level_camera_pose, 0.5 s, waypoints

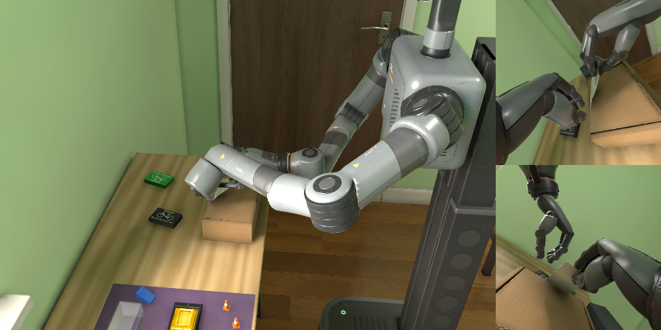R -40 840 1158, -69 71 14, -69 -71 13, 0, tips 17 40 122, 24 53 123, 6 53 124, -13 50 121. L -112 857 1095, -4 97 23, 15 23 -96, 9, tips 16 -34 123, 25 -59 125, 6 -59 125, -14 -60 121. Base. Camera 995, 0 57 82, 100 0 0
R490710540431571514431429513000t500500500i500500500m500500500r500500500 L472714524496597523515523404009t500500500i500500500m500500500r500500500 B500500500

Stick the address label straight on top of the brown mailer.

R497719539t500506498i500495499m500497499r500499500 L475719535497597523512523403009
